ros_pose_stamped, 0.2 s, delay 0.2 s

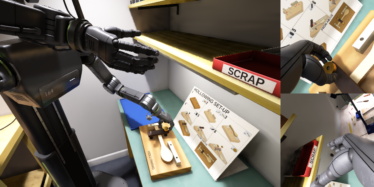R 515 -80 646, 74 65 -16, 59 -75 -30, 81, tips 13 -10 103, 18 89 104, 3 90 105, -11 90 102, -24 88 86. L 494 250 101, -1 -1 -100, -97 -26 1, 31, tips 14 -18 104, 21 -61 105, 5 -62 106, -8 -34 51, -18 -33 45. Base. Camera 619 -371 703, -34 80 -49, 93 35 -8
right_pose: {position: {x: 0.5150, y: -0.0800, z: 0.6459}, orientation: {x: -0.746, y: -0.156, z: -0.565, w: 0.317}}
right_gripper: {position: 0.0806}
right_thumb: {thumb_x: 0.0125, thumb_y: -0.0104, thumb_z: 0.1033}
right_index: {index_x: 0.0178, index_y: 0.0890, index_z: 0.1043}
right_middle: {middle_x: 0.0033, middle_y: 0.0896, middle_z: 0.1053}
right_ring: {ring_x: -0.0106, ring_y: 0.0899, ring_z: 0.1022}
right_little: {little_x: -0.0236, little_y: 0.0879, little_z: 0.0858}
left_pose: {position: {x: 0.4939, y: 0.2498, z: 0.1012}, orientation: {x: 0.792, y: -0.610, z: 0.001, w: 0.006}}
left_gripper: {position: 0.0306}
left_thumb: {thumb_x: 0.0143, thumb_y: -0.0181, thumb_z: 0.1043}
left_index: {index_x: 0.0206, index_y: -0.0606, index_z: 0.1052}
left_middle: {middle_x: 0.0051, middle_y: -0.0622, middle_z: 0.1056}
left_ring: {ring_x: -0.0084, ring_y: -0.0335, ring_z: 0.0507}
left_little: {little_x: -0.0180, little_y: -0.0329, little_z: 0.0450}
base: {forward: 0.0000, left: 0.0000, turn_left: 0.000}

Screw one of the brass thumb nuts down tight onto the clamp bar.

right_pose: {position: {x: 0.5151, y: -0.0813, z: 0.6455}, orientation: {x: -0.745, y: -0.156, z: -0.565, w: 0.317}}
left_pose: {position: {x: 0.4919, y: 0.2518, z: 0.1015}, orientation: {x: 0.896, y: -0.444, z: 0.000, w: -0.004}}
left_gripper: {position: 0.0314}
left_thumb: {thumb_x: 0.0131, thumb_y: -0.0174, thumb_z: 0.1043}
left_index: {index_x: 0.0196, index_y: -0.0608, index_z: 0.1052}
left_middle: {middle_x: 0.0051, middle_y: -0.0611, middle_z: 0.1056}
left_ring: {ring_x: -0.0084, ring_y: -0.0334, ring_z: 0.0541}
left_little: {little_x: -0.0177, little_y: -0.0324, little_z: 0.0492}
base: {forward: -0.0001, left: -0.0001, turn_left: 0.000}
